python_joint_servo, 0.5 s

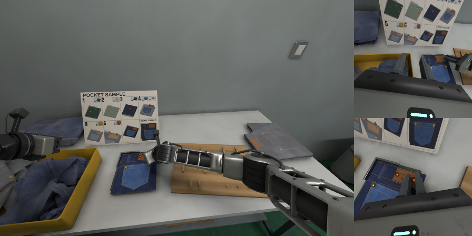R joints 54 12 -81 71 19 -43 -127, 589 32 846, 67 32 -67, 43 -90 0, 12. L joints 40 72 -45 110 61 -41 -162, 539 310 1026, 74 -27 -61, -34 -94 0, 36. Torso joints 470. Base. Camera 127 -15 1361, 81 -15 -57, -18 -98 0
right.servo_j([0.937, 0.212, -1.411, 1.233, 0.330, -0.750, -2.218])
right.gripper.move(0.012)
left.servo_j([0.701, 1.255, -0.785, 1.914, 1.071, -0.712, -2.822])
left.gripper.move(0.036)
torso.move(0.470)
base.move(0.000, 0.000, 0.000)

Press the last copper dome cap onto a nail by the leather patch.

right.servo_j([0.923, 0.192, -1.417, 1.183, 0.314, -0.714, -2.215])
right.gripper.move(0.010)
left.servo_j([0.701, 1.253, -0.785, 1.911, 1.073, -0.712, -2.824])
